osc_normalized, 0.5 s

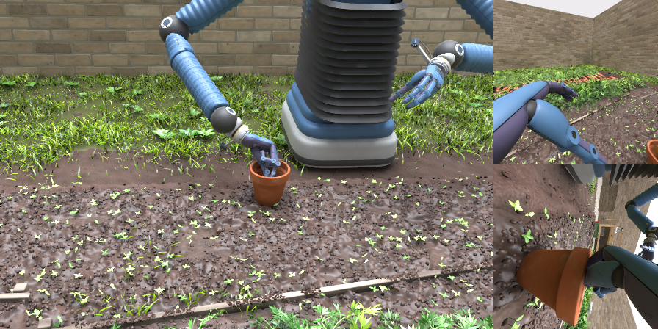R 613 -375 174, 69 22 -69, -25 97 5, 0, tips 17 31 144, 15 45 143, 6 38 75, -9 36 57. L 680 -17 452, 12 -75 -65, -96 7 -25, 116, tips 15 27 139, 24 -111 142, 6 -111 143, -9 -31 70. Camera 1914 -560 896, -89 8 -46, 8 100 2

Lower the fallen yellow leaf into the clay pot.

[0.000, 0.000, 0.000, 0.000, 0.000, 0.000, 0.78, -0.008, -0.069, 0.001, 0.000, 0.089, -0.007, -0.001, -0.004, 0.020, 0.000, -0.015, 0.041, 0.000, 0.000, 0.000, 0.000, 0.000, 0.000, -1.00, 0.000, 0.000, 0.000, 0.000, 0.000, 0.000, 0.000, 0.000, 0.000, 0.000, 0.000, 0.000]
